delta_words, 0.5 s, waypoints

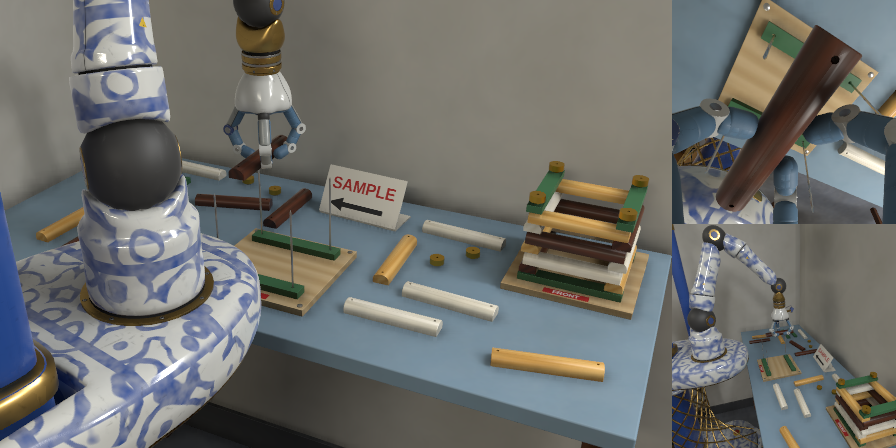R -112 483 1154, 0 100 0, 90 0 -43, 33, tips 0 -28 133, 19 12 132, -19 12 132. Base. Camera 1463, 0 46 89, 100 0 0

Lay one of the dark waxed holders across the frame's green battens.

R left 35 down 14 near 12 tipnear 1 close 15t500505498i500495498m500495498 B500500500
